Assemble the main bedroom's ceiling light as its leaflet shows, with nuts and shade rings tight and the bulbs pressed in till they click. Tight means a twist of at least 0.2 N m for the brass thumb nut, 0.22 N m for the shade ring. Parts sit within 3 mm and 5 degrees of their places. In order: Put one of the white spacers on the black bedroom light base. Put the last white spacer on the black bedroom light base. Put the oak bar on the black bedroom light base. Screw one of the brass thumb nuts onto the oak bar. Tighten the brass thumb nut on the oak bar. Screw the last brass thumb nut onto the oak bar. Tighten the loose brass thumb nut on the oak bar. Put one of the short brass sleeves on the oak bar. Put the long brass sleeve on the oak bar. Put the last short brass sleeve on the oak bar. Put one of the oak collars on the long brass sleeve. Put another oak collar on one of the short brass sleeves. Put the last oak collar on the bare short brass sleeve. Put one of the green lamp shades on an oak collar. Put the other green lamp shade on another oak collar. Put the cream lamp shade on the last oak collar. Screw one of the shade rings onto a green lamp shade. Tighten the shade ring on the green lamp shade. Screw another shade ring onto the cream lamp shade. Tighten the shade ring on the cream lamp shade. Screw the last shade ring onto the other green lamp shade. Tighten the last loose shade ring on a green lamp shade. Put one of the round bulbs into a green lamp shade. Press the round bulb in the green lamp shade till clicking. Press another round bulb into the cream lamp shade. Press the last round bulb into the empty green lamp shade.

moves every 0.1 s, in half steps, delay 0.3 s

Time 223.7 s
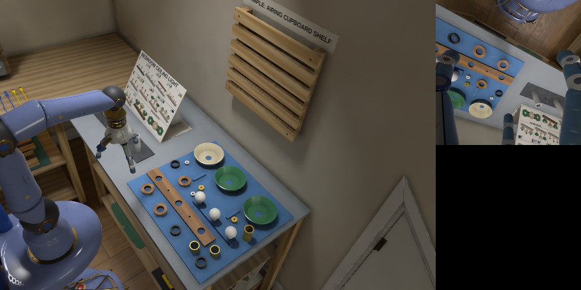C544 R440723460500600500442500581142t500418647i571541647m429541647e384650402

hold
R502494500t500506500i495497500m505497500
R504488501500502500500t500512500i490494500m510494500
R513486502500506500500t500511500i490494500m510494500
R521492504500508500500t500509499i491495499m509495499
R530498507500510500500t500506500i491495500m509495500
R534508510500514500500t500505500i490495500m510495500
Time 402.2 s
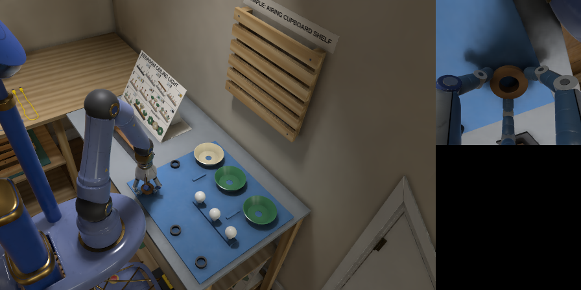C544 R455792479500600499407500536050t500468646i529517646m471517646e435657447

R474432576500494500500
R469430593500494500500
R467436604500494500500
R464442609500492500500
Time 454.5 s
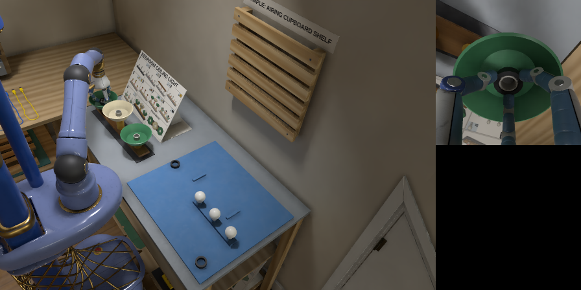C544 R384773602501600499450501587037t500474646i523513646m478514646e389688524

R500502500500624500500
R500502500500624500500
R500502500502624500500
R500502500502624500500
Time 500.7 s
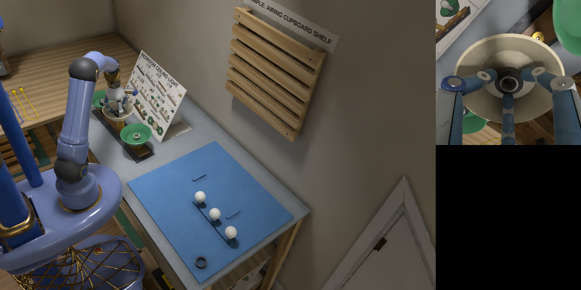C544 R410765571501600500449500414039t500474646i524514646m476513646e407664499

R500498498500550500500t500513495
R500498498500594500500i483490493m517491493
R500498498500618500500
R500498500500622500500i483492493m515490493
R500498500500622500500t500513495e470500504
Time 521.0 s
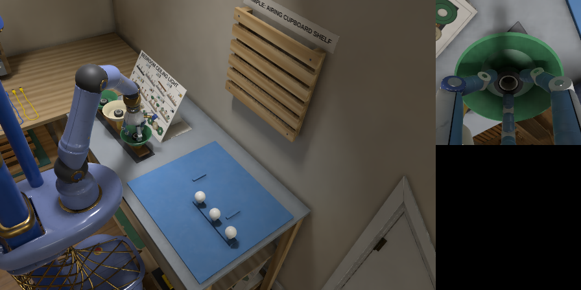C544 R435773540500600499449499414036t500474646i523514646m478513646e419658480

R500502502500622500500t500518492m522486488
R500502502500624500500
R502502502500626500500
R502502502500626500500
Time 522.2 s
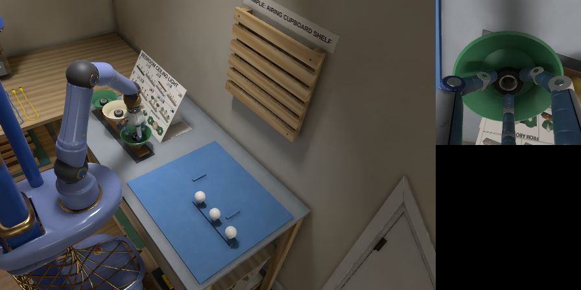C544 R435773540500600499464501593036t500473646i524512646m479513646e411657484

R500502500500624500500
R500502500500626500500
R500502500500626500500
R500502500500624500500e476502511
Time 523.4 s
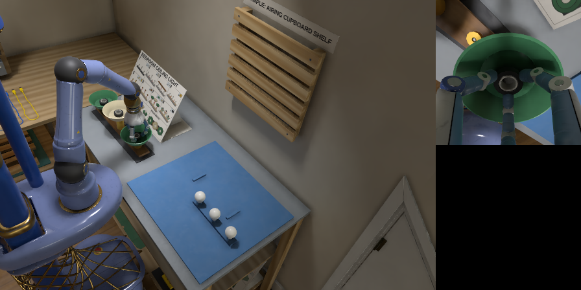C544 R435773540500600500573500431036t500473646i523513646m478513646e400658489

R500502502500626498500
R500502502500616500500t500514495i483490493m517489492e467510520
R500502502500576500500t500505498i494497498m506496498
R500502502500530500500t500499500i501500500m499500500
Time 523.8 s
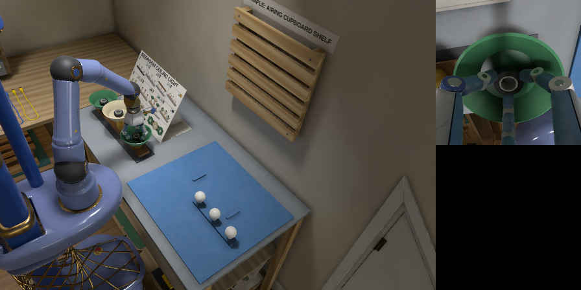C544 R435773540501600500492500400036t500474646i523513646m478513646e396659491

Rt500499500m499500500
Rt500498500i501501500m498500500
Rt500498500i501501500m498500500
Rt500496500i502501500m497501500
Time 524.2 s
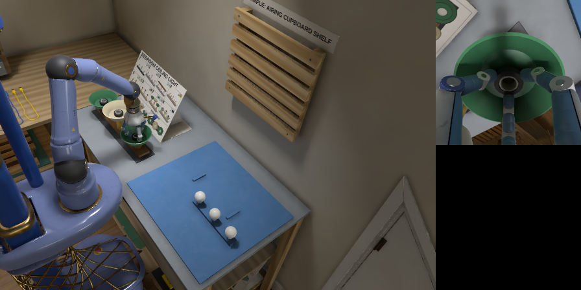C544 R435773541500600500450500413039t500473646i525514646m477514646e391660493

Rt500498500i502501500
hold
Rt500499500i501501500m498501500
R500498500500492500500i501501500m498501500
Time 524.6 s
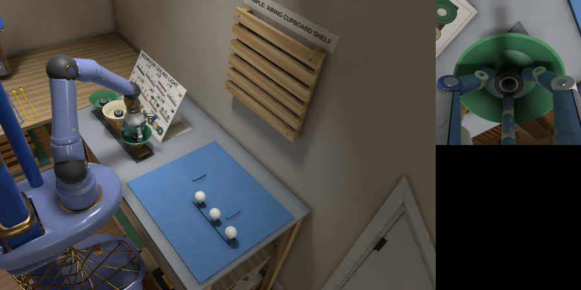C544 R435774541500600500450500414045t500469646i526515646m474515646e392660494

R500498500500452500500t500498500
R500500500500406500500t500499500i501501500
R502500500500382500500t500499501
R500500500500376500500
R500498500500376500500
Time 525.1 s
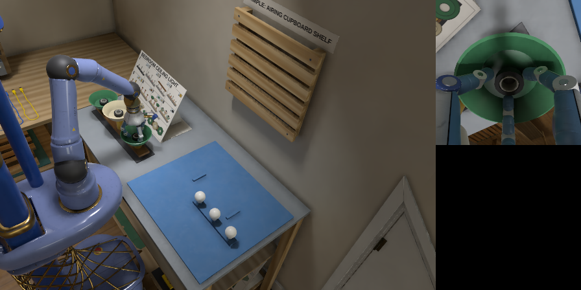C544 R435774541500600500462500408049t500468646i528516646m472516646e392660493

R500498498500378500500
R500498500500376500500
R502500500500376500500
R502500500500376500500
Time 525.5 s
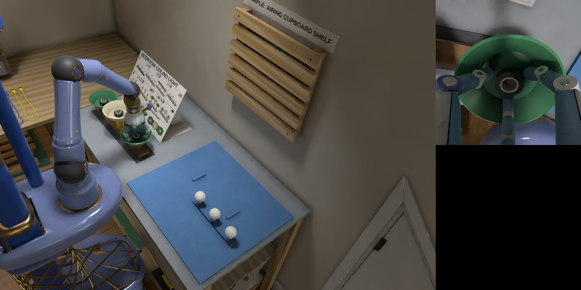C544 R435774541500600499536499407050t500467647i529517646m472516646e398659490

R500500500498376500500
R500498500498376500500
R500498500500378502500
R500498498500378502500
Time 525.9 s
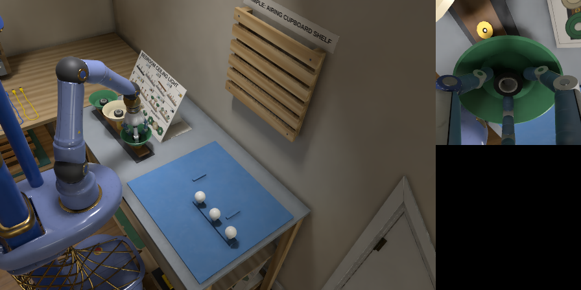C544 R435774541501600500598499481050t500467647i529517646m472516646e402658488

R500500500500376500500
R500500500500378500500
R502500500500378500500
R500500500500378500500
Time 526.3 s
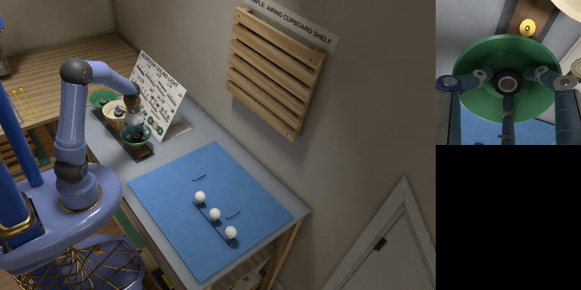C544 R435773540500600499576500565050t500467647i529517646m472516646e406657486

R500500500498376500500e509500496
R500500500498376500500
R500498500500376500500
R502498500500378500500
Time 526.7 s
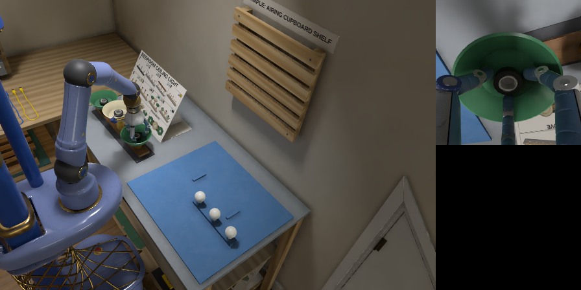C544 R435774540500600500497500600050t500467647i529517646m472516646e409657485

R500498500500376500500
R500500500500378500500
R500500500500376500500
R500500498500376500500
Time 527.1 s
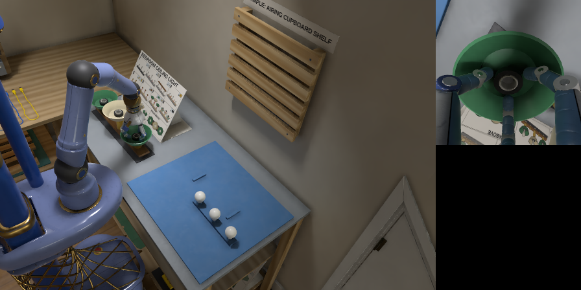C544 R435773540500600499420501560050t500467647i529517646m472516646e412658483

R500498500500378500500t500503500i498499501m502499501
R500498500500378500500t500505500i496498501m504498501
R500500500500384500500t500505500i496498500m504498500
R502500500500426500500t500503499i497498499e506500497
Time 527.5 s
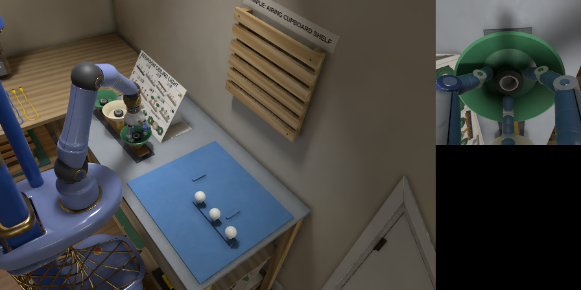C544 R435773540500600499403500475050t500467647i529517646m472516646e415658482

R500500500500472500500t500508497i489493496m511494496
Rt500512495i485491493m516491493
Rt500513495i482489492m518490492
Rt500512496i483491493
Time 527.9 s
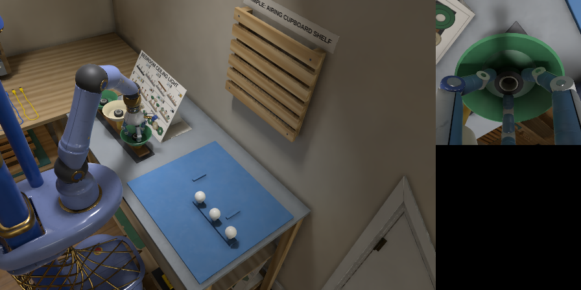C544 R435773540500600499447499415042t500472647i525515647m475514647e418658481

Rm516491493
Rt500511496i484492493m515492493
Rt500510497i486492494m514492494
R500498498t500508497i487493495m512493495
Ri488494495m511494495
Rt500507498i489495496m510495496
Rt500506498i490495497
Rm509495497
Ri491495497
R500498500500526500500t500505498i491496497m508496497
R500498500500574500500t500504499i494497498m506497498
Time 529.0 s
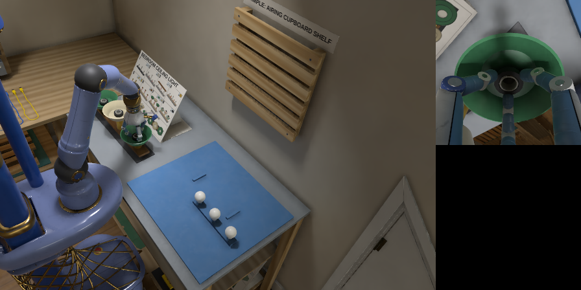C544 R435773540501600499448500414038t500474646i524514646m476513646e418658481

R500498500500610500500t500503499i494498498m505498498
R500500500500624500500t500504499m506497498
R500500500500624500500i493497497
R500498500500624500500
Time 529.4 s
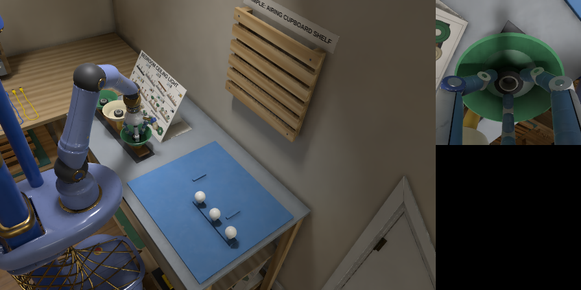C544 R435773540500600499422500437038t500473646i524513646m476513646e417658481

R500498500500622500500
R500500500500624500500t500505498i492497497m506496497
R500500500500626500500t500506498i491497497m507496497
R500498500500624500500
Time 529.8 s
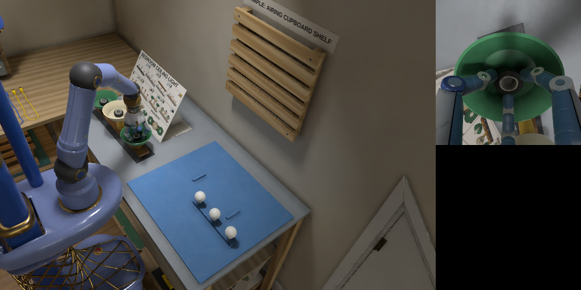C544 R435773540500600499402501521039t500473646i525513646m476514646e414658483

R500498500500624500500t500508497i489496496m509495496
R500498500500624500500i488496496m510494496
R498498500502624500500
R500498500502624500500t500508497i488495496
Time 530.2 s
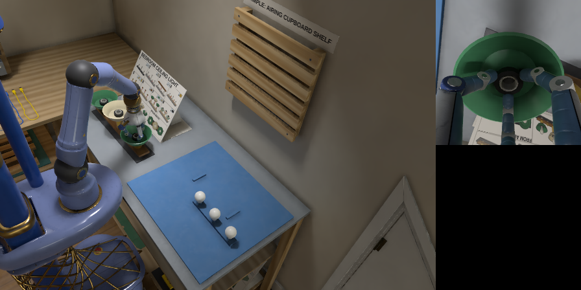C544 R435773540500600499456501590038t500473646i524513646m476513646e411657484

R500498500500624500500i489495496
R500500500500624500500
R500500500500624500500m510495496e478500510
R500498500500624500500
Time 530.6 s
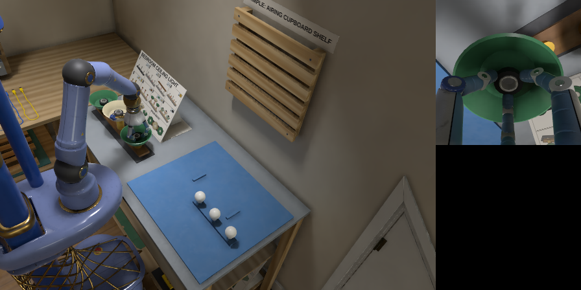C544 R435774540500600500542500591038t500473646i523514646m476513646e408657485

R500498500500624500500
R500498500500624500500i490495496
R500498500500624498500
R500500500500624498500
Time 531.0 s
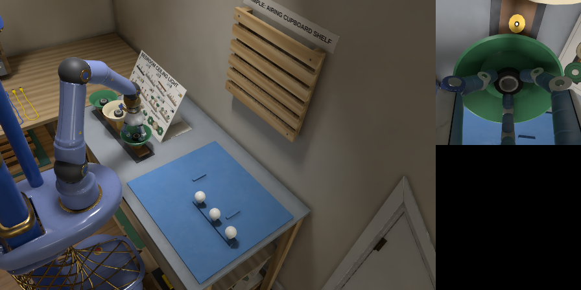C544 R435774540500600499597500523038t500474646i523514646m476513646e404658487

R500500500500622500500
R500498500500624500500
R500498500500624500500
R500498500500624498500
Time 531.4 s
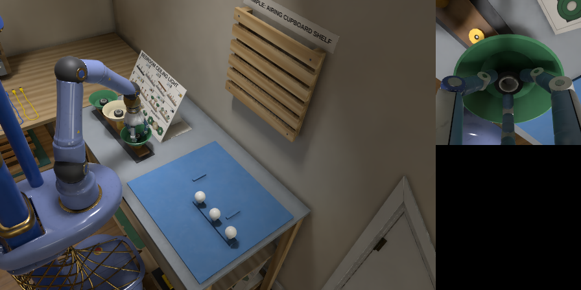C544 R435774540500600499579499438038t500474646i524514646m476513646e400658489

R500500498500622498500
R500500498500624500500e468508516
R500498498500598500500t500504499i494497498m505497498
R500498500500550500500t500501500i500501500m500501500
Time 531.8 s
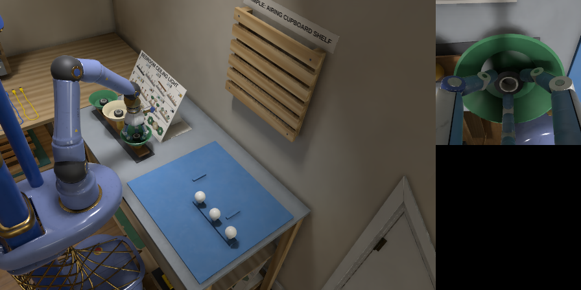C544 R435774541500600499512499401038t500474646i524514646m476513646e396659491

Rt500499500i501501500m499501500
Rt500499500i501501500m499501500
Rt500498500i501501500m498501500
Rt500497500i502502500m498501500
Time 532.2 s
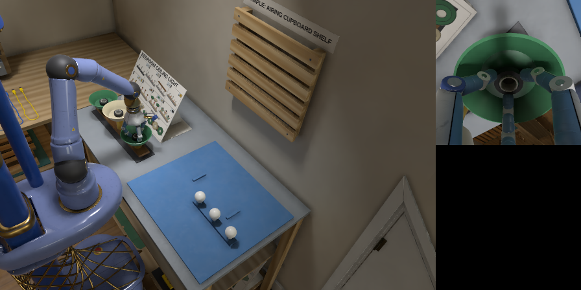C544 R435773541500600500448500415040t500473646i525514646m476514646e391660494

Ri502502500m497501500
Rt500497500i502501500m497501500
Ri502501500m498501500
Rt500498500m499501500
R500500500500474500500
R500500500500426500500
R500500498500392500500
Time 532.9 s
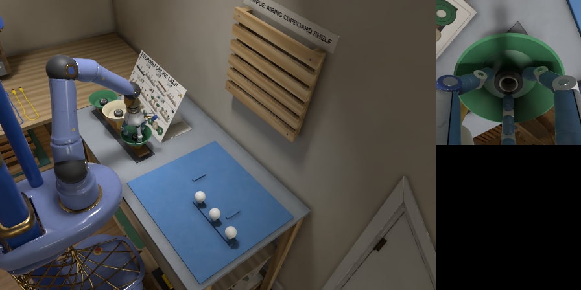C544 R435773541500600500448500414049t500468646i528516646m471516646e391660493

R500500498500380500500
R500498500500378500500
R502498500500378500500
R500500500500378500500
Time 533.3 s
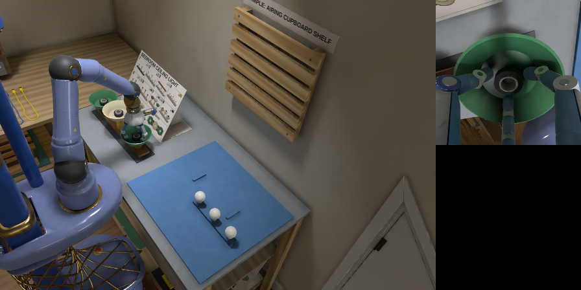C544 R435774540500600499501499400050t500467646i529517646m471516646e394659492

R500500500500378500500
R500500500500378500500
R500500500500378500500
R500500500500380502500
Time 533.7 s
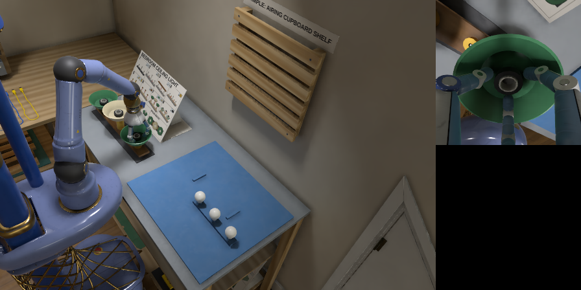C544 R435774540501600499578499438050t500467646i529517646m471516646e399658489

R500498500498378500500e511500496
R502498500500378500500
R500500500500380500500
R500500500500380500500
